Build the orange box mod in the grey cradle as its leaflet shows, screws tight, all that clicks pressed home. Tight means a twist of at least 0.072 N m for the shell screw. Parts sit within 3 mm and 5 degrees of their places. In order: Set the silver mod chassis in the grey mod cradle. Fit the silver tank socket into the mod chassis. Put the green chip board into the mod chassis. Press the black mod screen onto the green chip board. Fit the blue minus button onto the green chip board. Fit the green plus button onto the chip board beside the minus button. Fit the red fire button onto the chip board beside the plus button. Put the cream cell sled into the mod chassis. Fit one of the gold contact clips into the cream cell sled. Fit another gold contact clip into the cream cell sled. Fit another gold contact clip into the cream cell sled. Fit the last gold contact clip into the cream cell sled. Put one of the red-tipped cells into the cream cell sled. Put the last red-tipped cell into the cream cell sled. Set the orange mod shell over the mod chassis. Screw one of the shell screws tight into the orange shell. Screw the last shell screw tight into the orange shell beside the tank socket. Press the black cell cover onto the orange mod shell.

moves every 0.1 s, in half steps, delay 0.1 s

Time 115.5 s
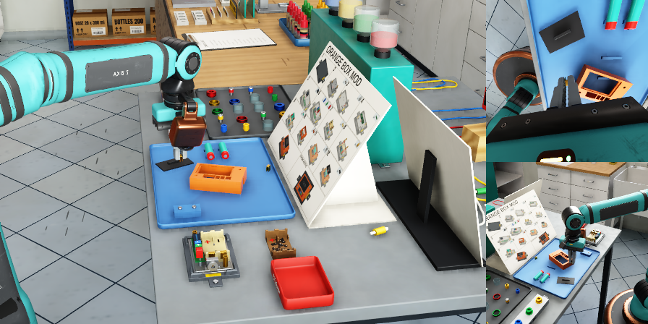C528 R465681593500600500592500539006

R529498371498428499500
R530498369498426499500
R529498368498424499500
R529498368500424497500
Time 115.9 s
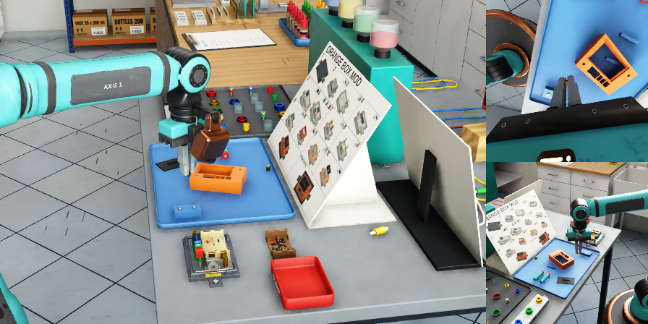C528 R470681572499600501569500572006

R530498369500424497500
R530498369498426499500
R531498372498428499500
R529498378498430499500
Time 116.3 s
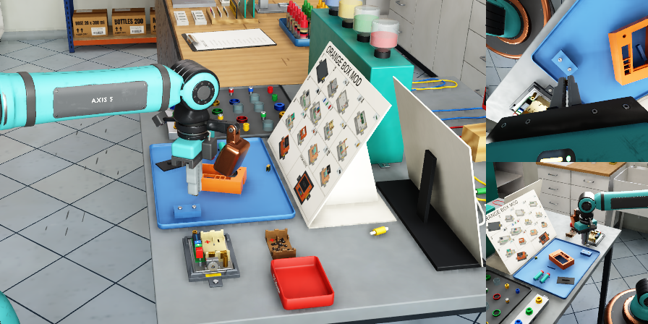C528 R476681548499600501527499596006

R524500390498438499500
R520504409498448499500
R513514434498462499500
R507524458498476499500
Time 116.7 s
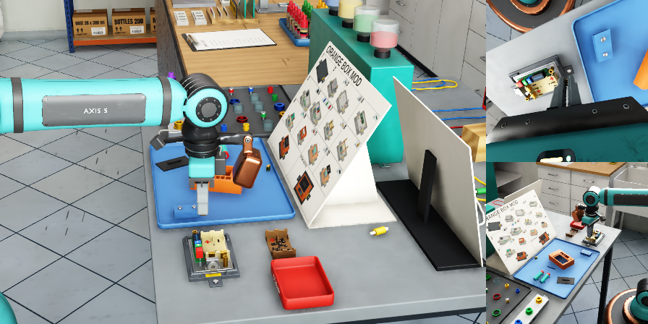C528 R480681530499600501492499600006

R504522478498488499500
hold
hold
hold
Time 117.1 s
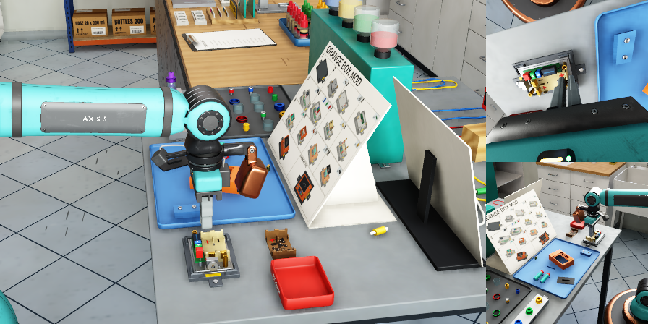C528 R482684526500600500485500599006

hold
R496500499
R496502499
R496510499
R498518499
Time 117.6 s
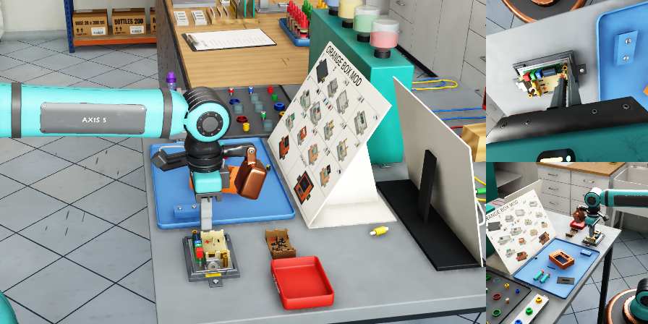C528 R481685526500600500485500599006

R498520499
R498518499
R497516500
R497514500498498499500
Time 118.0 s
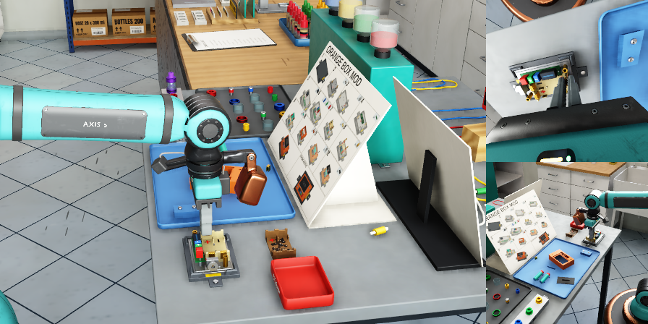C528 R481688526500600500485500599006

R497510500
hold
hold
R498502499
R498500499500500500510
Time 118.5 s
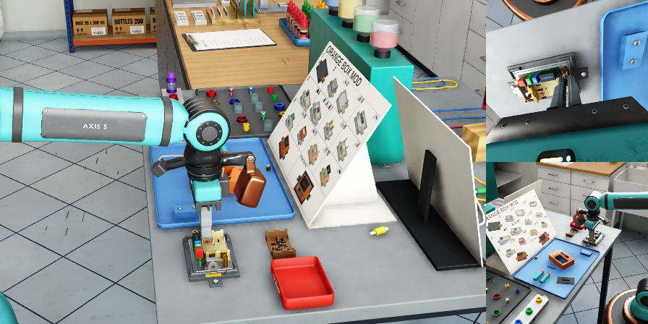C528 R481689526500600499484501599006

R498498499500500500504
hold
hold
hold
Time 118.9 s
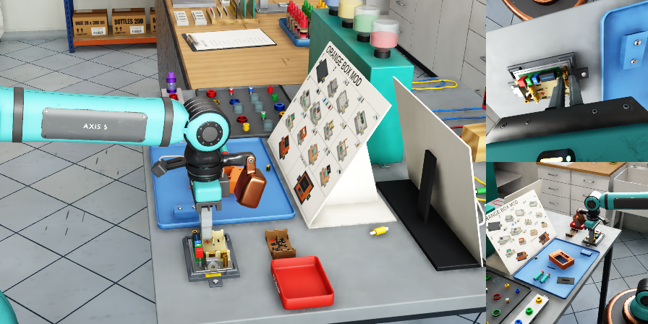C528 R481689526500600499484501599009

hold
hold
R499470502500502500500
R501444506501506498500
R509434525501520498500
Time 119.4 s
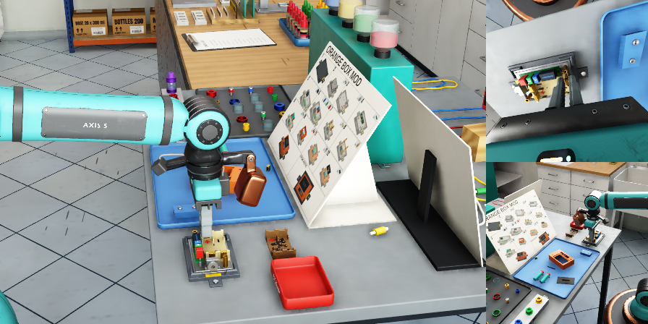C528 R481687526500600499484501599009

R519446545501536498500
R532470570500556497500
R540486589500570497500
R544494600500580497500
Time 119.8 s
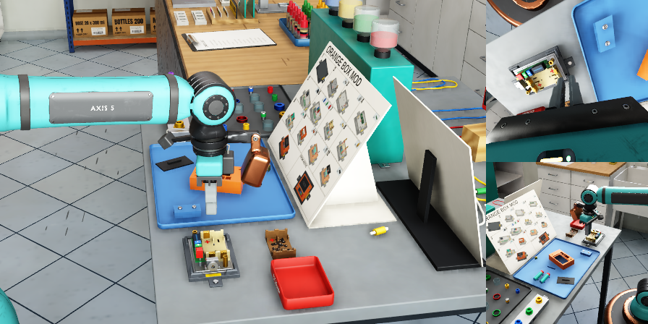C528 R485679534501600499507501600009

R543498601500584497500
R543498601498584496500
R543498601498584496500
R545498603498584496500
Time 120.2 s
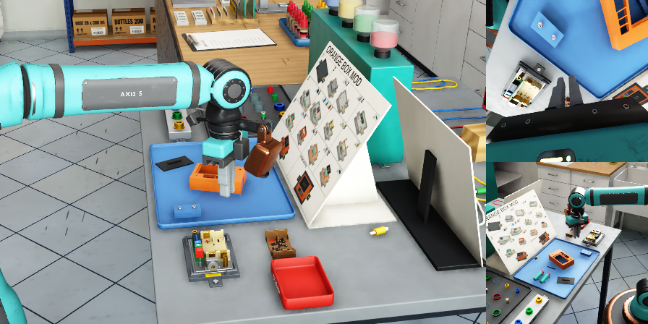C528 R493679551503600497552501586009

R545498603498584496500
R543500601498584496500
R543498601498584496500
R544498600498584499500
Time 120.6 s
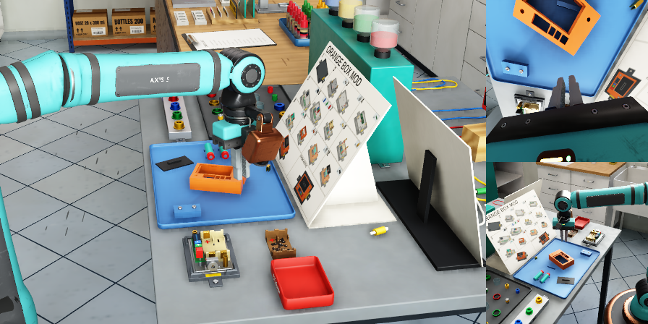C528 R501679570503600494589500546009

R544498600498584499500
R544498600497584500500
R541498600497584500500
R538500595497578500500
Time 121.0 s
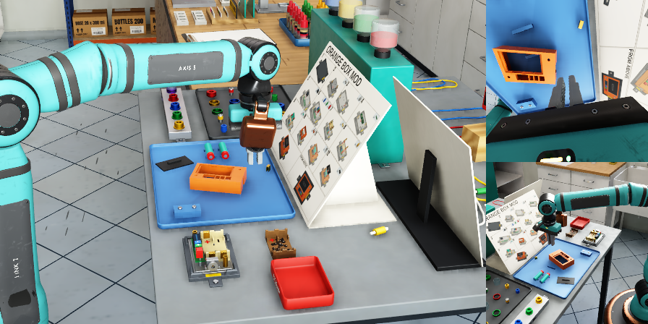C528 R509679587500600491600500499009

R535504585497572500500
R525516562497554500500
R517526541500536500500
R508524519500518500500
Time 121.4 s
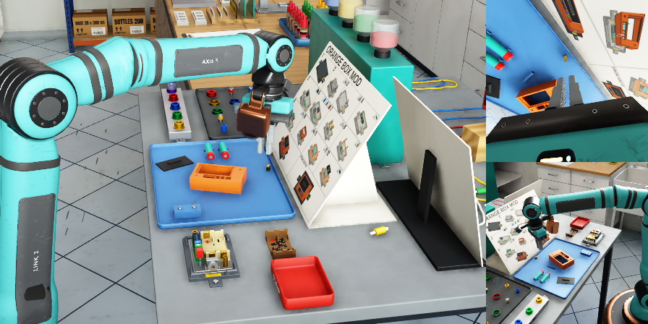C528 R514681599496599490594500467009

hold
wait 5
R498496496
hold
hold
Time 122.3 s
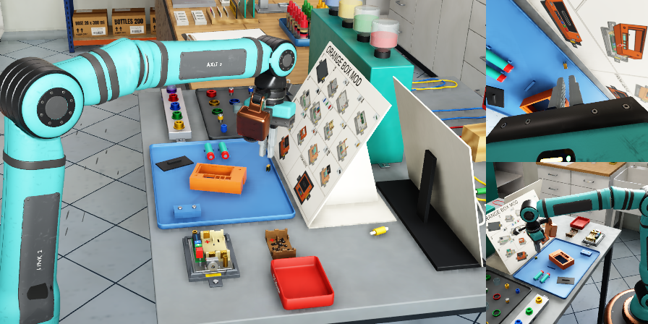C528 R515683601496599490592500462009

hold
R498514499
R500530497
R500544497
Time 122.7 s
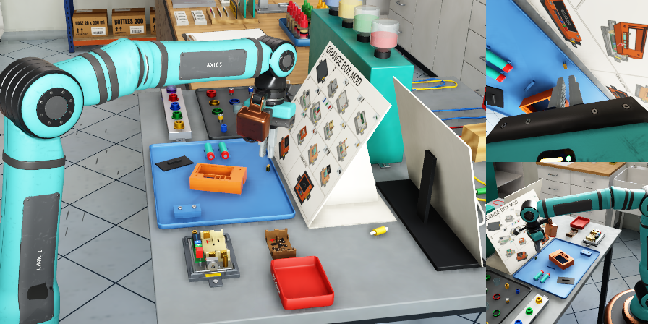C528 R515684601496599490592500462009

R500544497
R498534499
R497524498
hold
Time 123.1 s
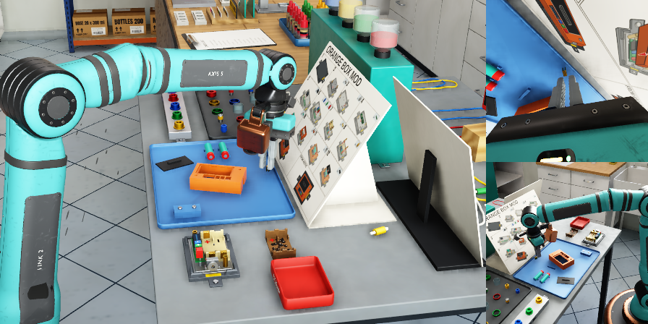C528 R515692600496599490592500462009

hold
hold
R498498499500500500491
hold
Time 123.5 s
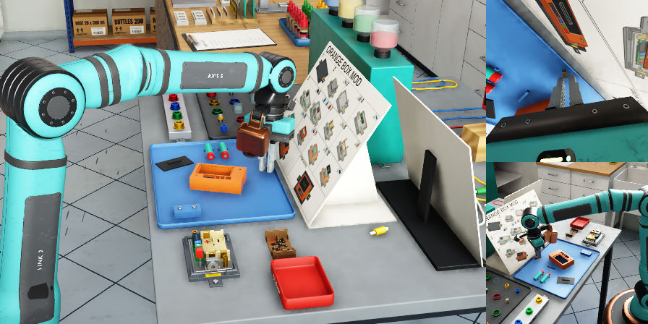C528 R515693600496599490592500462006

hold
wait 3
R498470499
R498446496501498498500
R494426485501490498500
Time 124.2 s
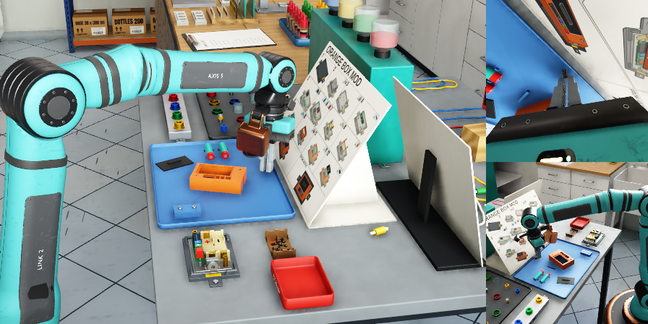C528 R515692601496599490592500462006

R489430469500478500500
R483450447500458500500
R475472428500442500500
R472490412500430500500
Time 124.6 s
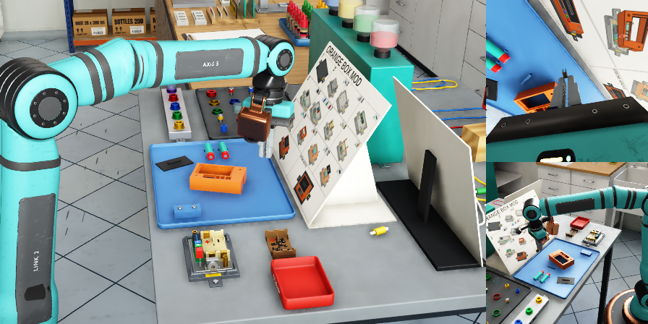C528 R513681597497599490596500472006

R468494407500426500500
R469498406500424500500
R469498406500422500500
R468498404498422499500
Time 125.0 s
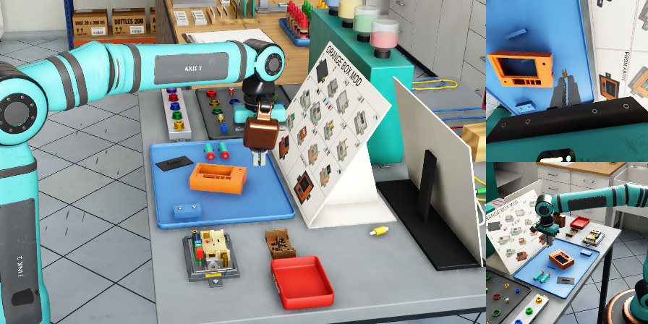C528 R508681580502599490598500519006

R467498406498422499500
R467498406498422499500
R468498407500422500500
R468496407500422500500
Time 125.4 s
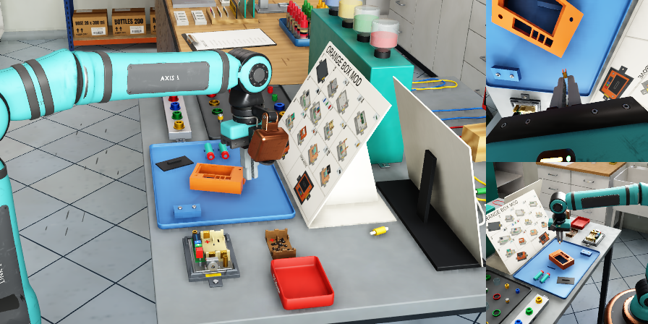C528 R503681565506599491580500560006

R468496407500422500500
R468498407501422498500
R468498407501422498500
R467498406498422499500
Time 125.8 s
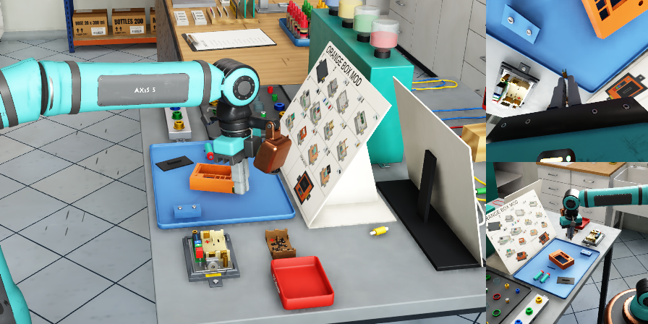C528 R499680551509600495550500586006

R467498409498424499500
R468498414498428499500
R470502424498434499500
R477512442498450499500
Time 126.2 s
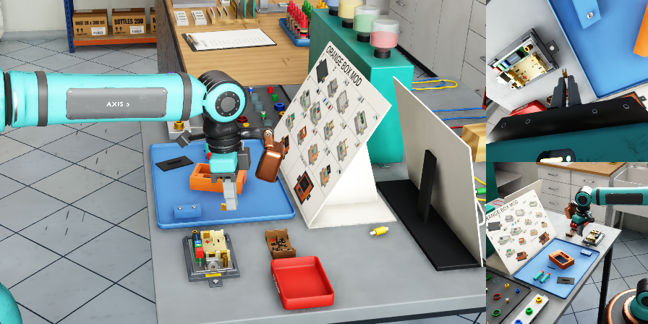C528 R493681534510599500504500600006

R485524461500466500500
R492520478500482500500
hold
R497502498
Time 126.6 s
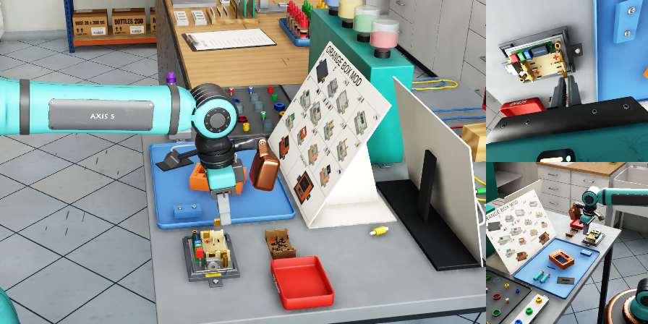C528 R491684528510599502484500599006

hold
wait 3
R499498502
hold
hold
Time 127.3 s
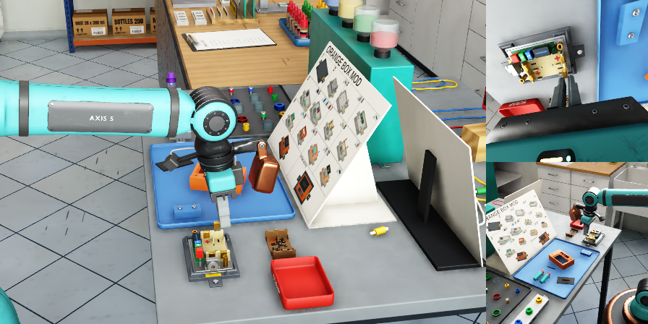C528 R490684528511599502483500599006

hold
R499500502
R499504502
R499510502
R500516500
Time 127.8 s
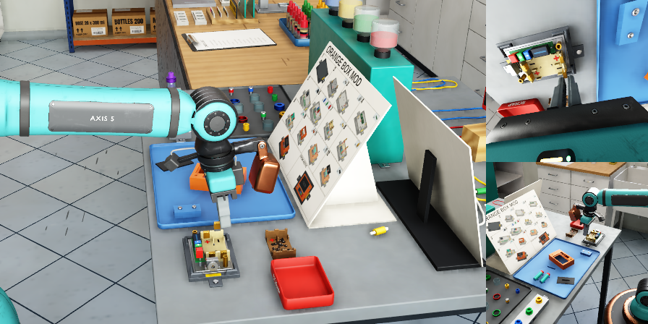C528 R491685528511599502483500599006

R498520499
R498518499
R497516500
R497514500
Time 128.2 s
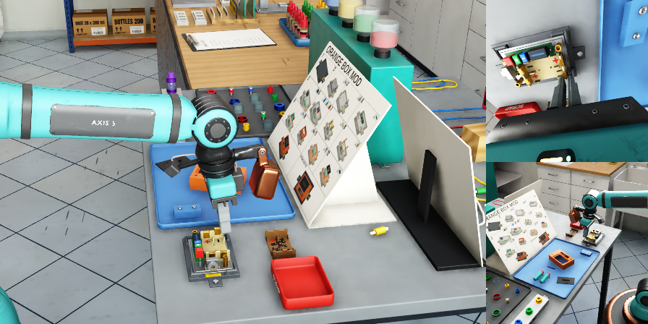C528 R491688528510599502483500599006

hold
R498504499
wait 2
R498502499
R498500499500500500510
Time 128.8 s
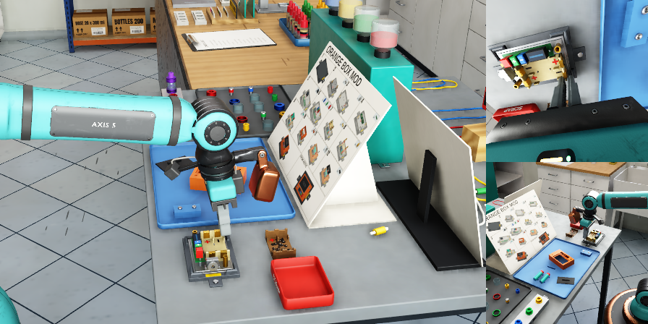C528 R491689528510599502483500599006

R498498499500500500504
hold
hold
hold
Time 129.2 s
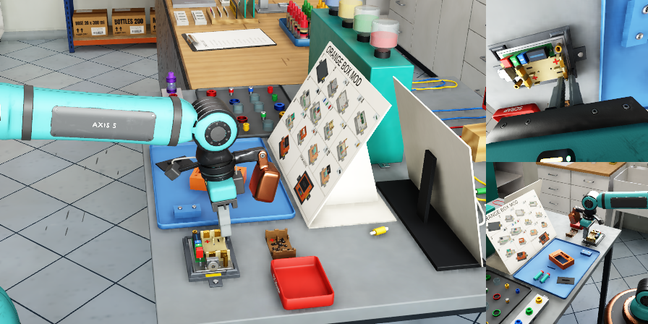C528 R491689528510599502484500599009

hold
hold
hold
R497494500
R499470502
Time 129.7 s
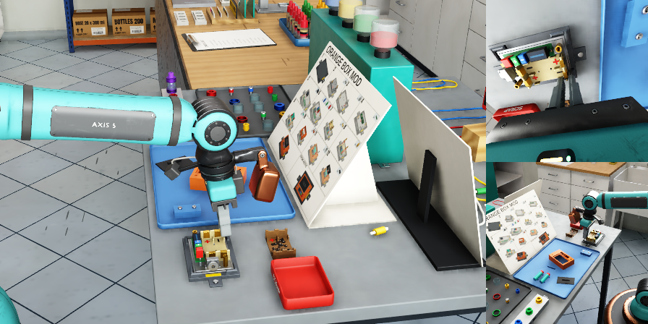C528 R491689528510599502483500599009

R498446506500496500500
R495440526500488500500
R491452551499476502518
R490470585499462502500
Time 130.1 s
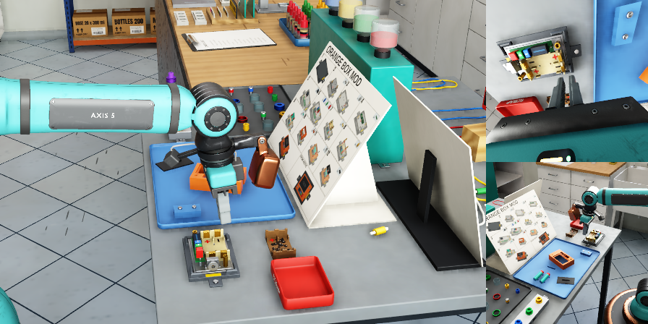C528 R490681532510599502478500598019

R486486613499450504500
R484494632499440504500
R482498641499436504500
R483498643499436504500
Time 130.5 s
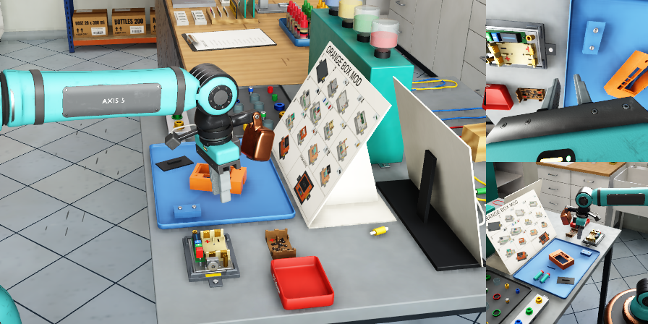C528 R488679552507600503449501586027

R483498643499436504500
R483500643499436504500
R483500643499434504500
R481500642498434503500
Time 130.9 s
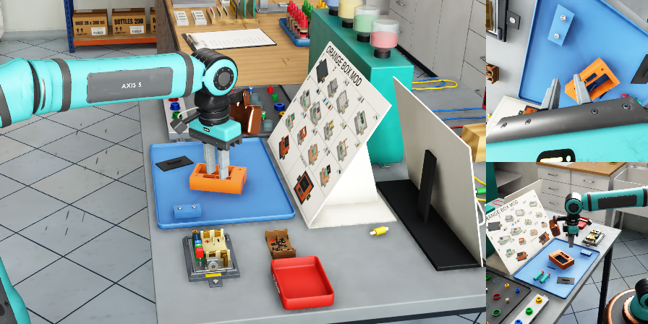C528 R486679575504600503421501561027

R481500642498436503500
R483498643498436503500
R483498643498436503500
R482500641499436502500
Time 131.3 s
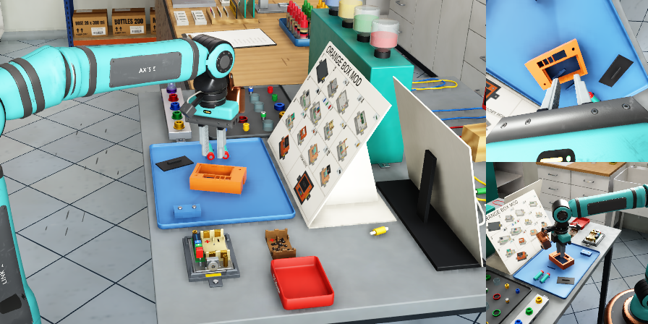C528 R484679596501600502405501533027

R484500635499438502500
R485500620499444502500
R489504600499452502500
R491516571499466502500
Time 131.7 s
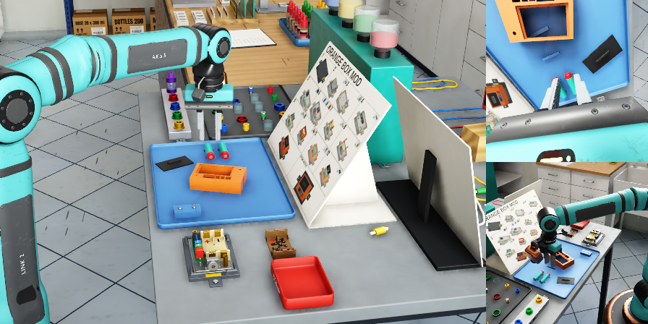C528 R481680620500600500400500495027

R493526545500478500500
R497524520
R498514509
hold
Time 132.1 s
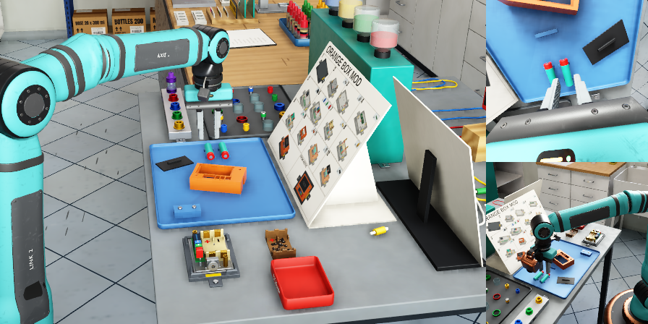C528 R481684626500600500401500485027

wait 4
R498496496
hold
hold
hold
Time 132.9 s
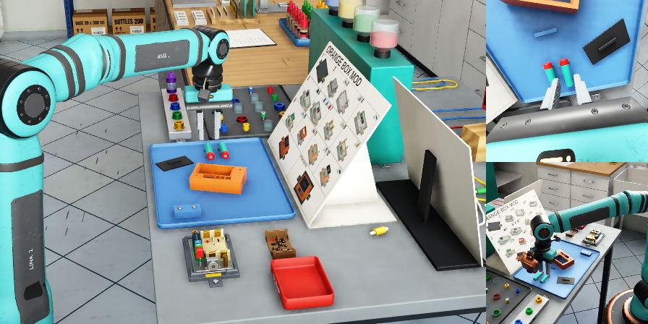C528 R480684626500600500401500486027

hold
R500514497
R500530497
R500544497
R500544497
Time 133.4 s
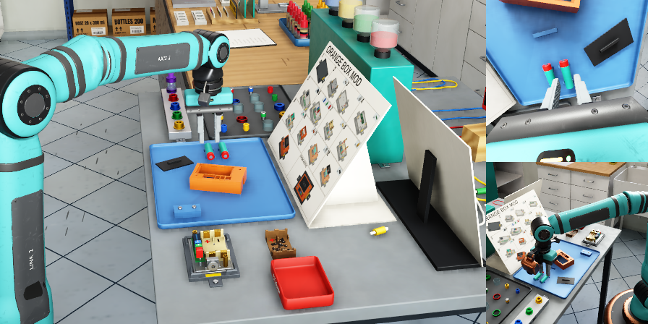C528 R481688626500600500401500486027

R498536496
R497524498
R497512498
hold
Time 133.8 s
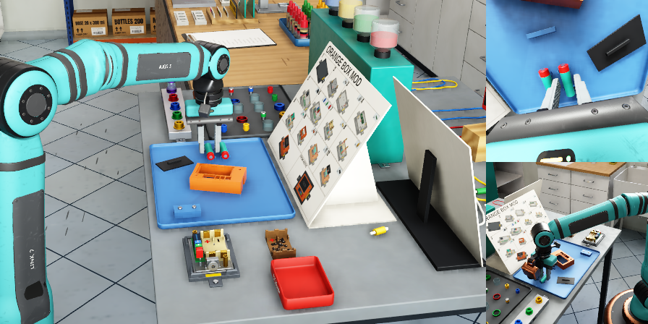C528 R481693626500600500401500486027

hold
R498496499500500500473
hold
hold
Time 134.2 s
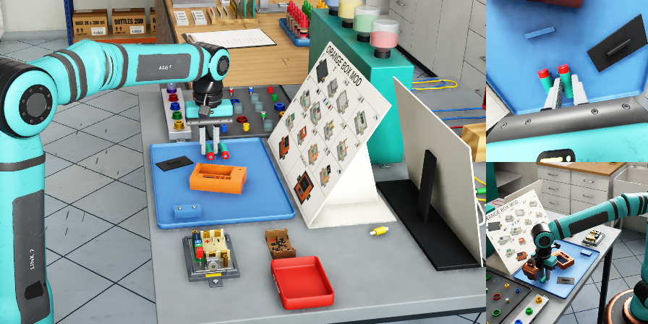C528 R481693626500600500401500486017

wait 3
R500468497
R499442494
R499424482
R501430463
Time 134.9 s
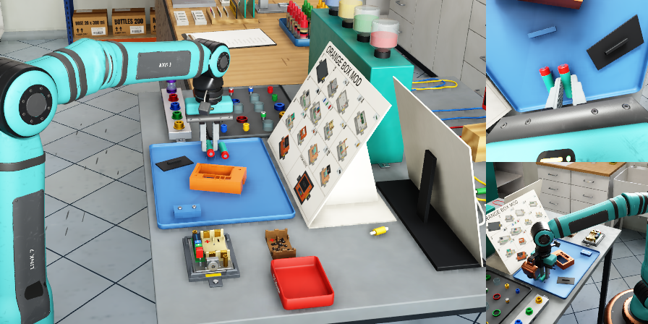C528 R481688626500600500401500486016

R504452430
R507474399
R507490374
R507496364500498500500
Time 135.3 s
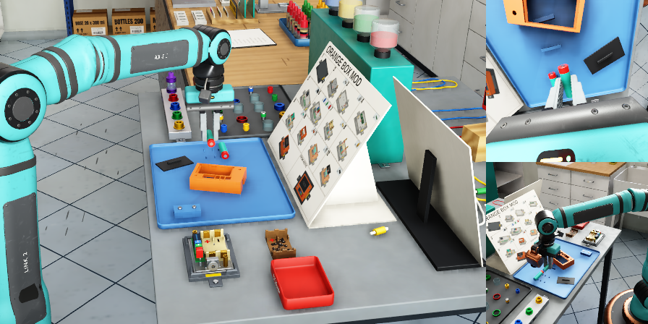C528 R482681614500600500401500486016

R506498358
R507498356
R508498355
R508498355
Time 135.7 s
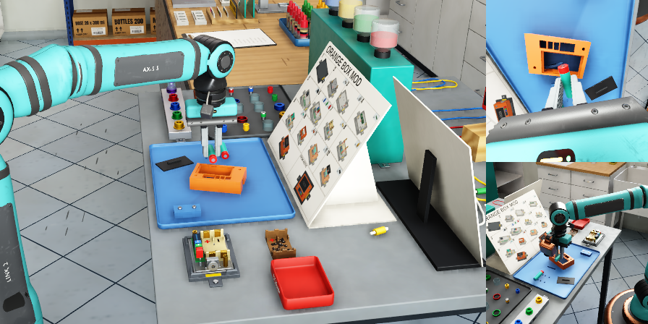C528 R483681591500600501401500485016

R510498356498498499500
R510498356
R510496356
R508498355
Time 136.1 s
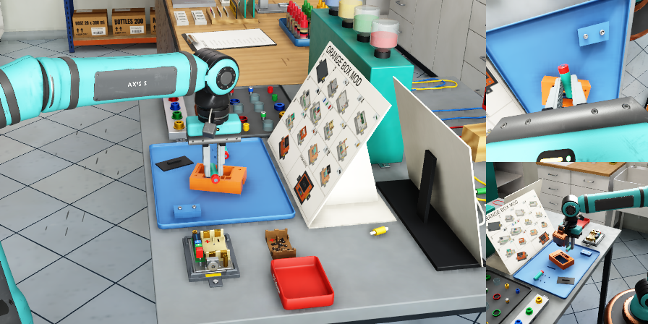C528 R485681570500600501401500484016

R508498355
R508498355
R510498356
R509498361
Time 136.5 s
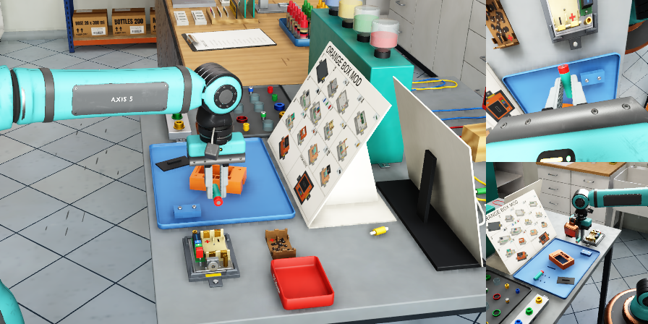C528 R486681543500600501401500484016

R508498375498498499500
R506502394
R506512424
R504524450
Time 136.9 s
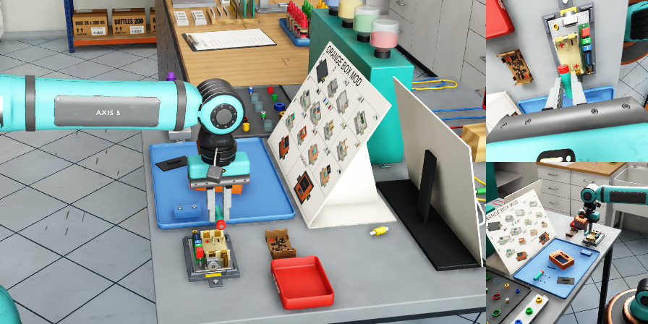C528 R488681523500600501401500483016

R502522474497500500500
R499512489
hold
hold
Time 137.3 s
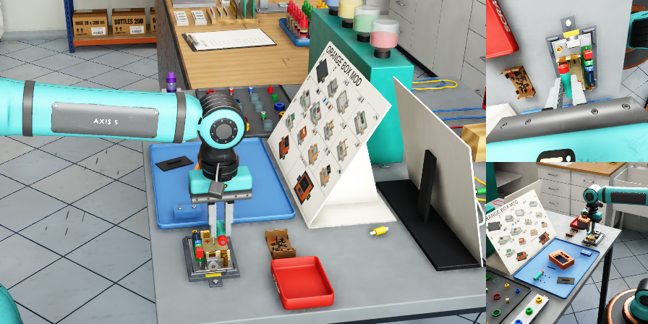C528 R488684518500600500401500483016

hold
hold
R499498502
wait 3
R500500500
R498504499503500500500
R498514499
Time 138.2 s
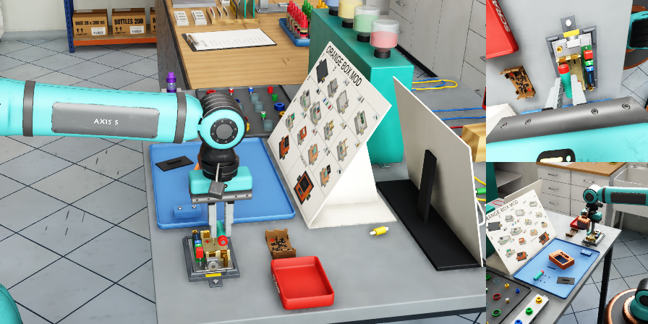C528 R488685519500600500401500483016

R497520500
R497522500
R497520500
R498518499
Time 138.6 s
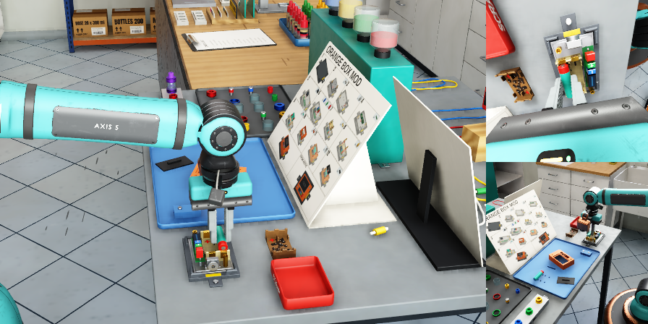C528 R488688519500600501401500483016

R498516499
hold
hold
hold
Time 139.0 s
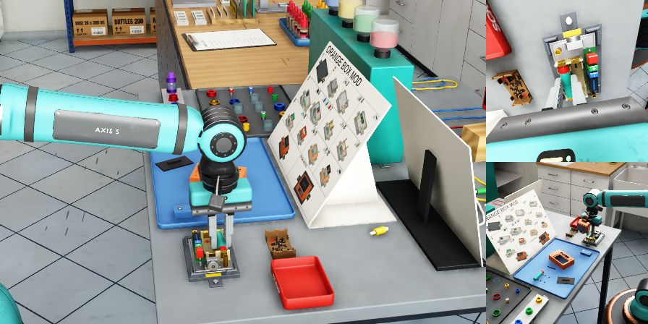C528 R488690518500600501401500483016

hold
R499500502500500500510
R499498502500500500507
hold
R498496499
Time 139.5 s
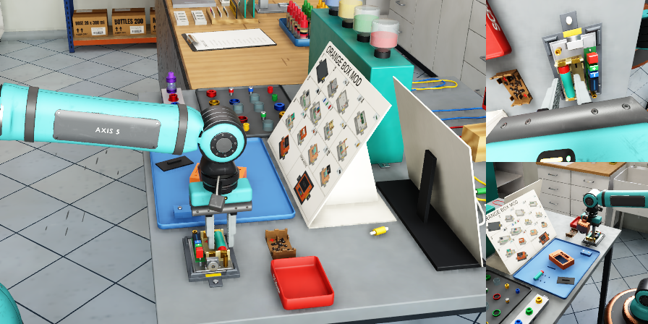C528 R489691519500600501401500483023

hold
hold
hold
R497470500
R498444503500498500500
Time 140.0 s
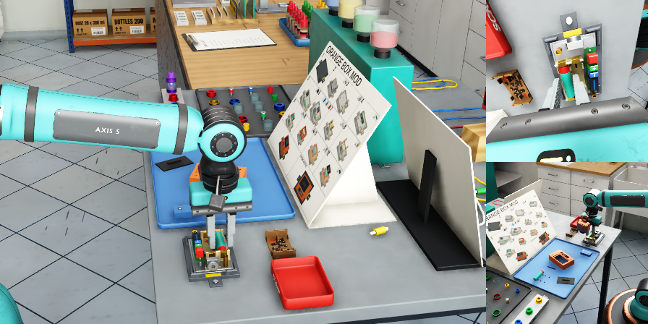C528 R488690519500600501401500483023

R498432522500492500500
R499442544500482500540
R500464578500468500540
R499482606500456500537
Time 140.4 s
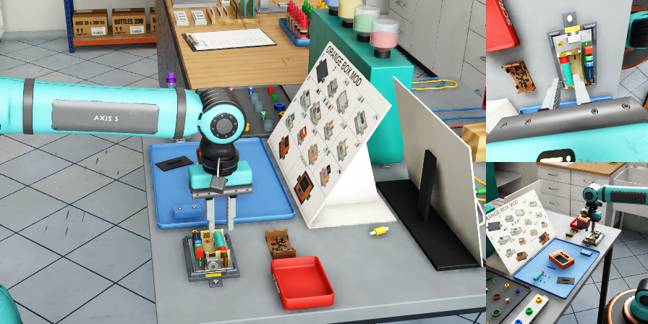C528 R489681523500600501403500477047

R498494627500448500500
R499498638500444500500
R498498643500442500500
R500500644502442501500
